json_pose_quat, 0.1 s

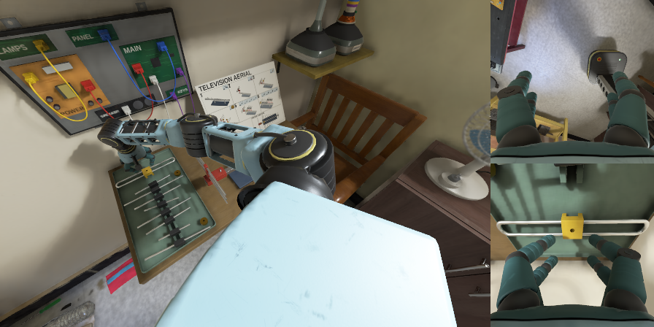R 662 -301 845, 23 -14 -96, 50 87 0, 46, tips 19 -31 131, 19 31 131, -19 32 131, -19 -31 131. L 304 440 1112, 0 0 -100, 0 -100 0, 112, tips 19 66 131, 19 -66 131, -19 -66 131, -19 66 131. Base. Head -66 52. Camera 84 -68 1417, 25 -56 -79, -91 -41 0
{"right": {"position": [0.662, -0.301, 0.845], "rotation": [0.132, 0.255, 0.957, -0.037], "gripper": 0.046, "thumb": [0.019, -0.031, 0.131], "index": [0.019, 0.031, 0.131], "middle": [-0.019, 0.032, 0.131], "ring": [-0.019, -0.031, 0.131]}, "left": {"position": [0.304, 0.440, 1.112], "rotation": [0.001, 1.000, 0.000, -0.001], "gripper": 0.112, "thumb": [0.019, 0.066, 0.131], "index": [0.019, -0.066, 0.131], "middle": [-0.019, -0.066, 0.131], "ring": [-0.019, 0.066, 0.131]}, "base": [0.000, 0.000, 0.000], "head": [-1.153, 0.907]}

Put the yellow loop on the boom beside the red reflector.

{"right": {"rotation": [0.134, 0.255, 0.957, -0.037], "gripper": 0.047, "thumb": [0.019, -0.032, 0.131], "index": [0.019, 0.032, 0.131]}, "left": {"rotation": [0.001, 1.000, 0.000, 0.000]}}
